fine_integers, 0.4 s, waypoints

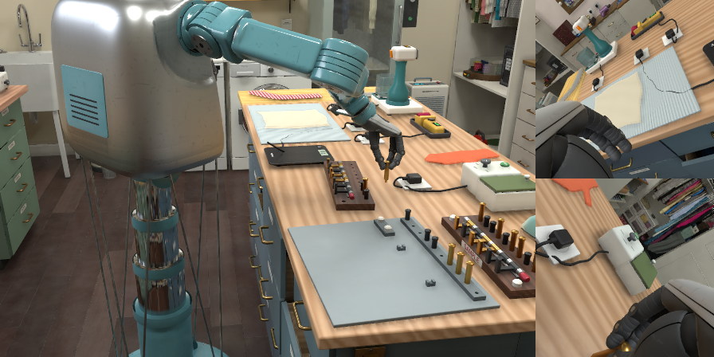R 381 -487 141, -10 -18 -98, 82 -57 2, 3, tips 15 39 125, 24 56 125, 6 58 125. L 481 320 223, 0 0 -100, -97 26 0, 60, tips 15 -9 125, 21 -84 126, 4 -85 125. Base. Camera -800 -1141 632, 69 62 -37, 67 -74 0
38103,-48723,14053,26742,13869,-2680,266,1518,3941,12466,2440,5619,12538,649,5794,12542,48134,31997,22313,-19094,24934,-6,5985,1494,-921,12459,2103,-8357,12584,412,-8454,12513,0,0,0

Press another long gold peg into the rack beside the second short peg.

43374,-40790,12700,26487,14192,-2531,0,1618,5087,12069,2307,5134,12358,603,5168,12263,48136,32004,22306,-19094,24940,-17,6004,1499,-896,12458,2099,-8379,12584,416,-8461,12508,-8,-13,-2
